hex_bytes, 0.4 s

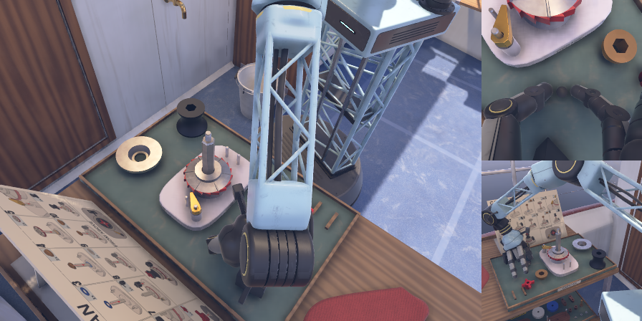R 45 661 313, -11 86 50, 96 -5 29, 27, tips 0 -26 176, 30 123 158, 0 24 178, -30 124 157. Camera 699, 5 79 61, 100 -7 0

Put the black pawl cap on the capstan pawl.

7FE8057F880E8027FBEB780084B8008008008008007AD801800800800
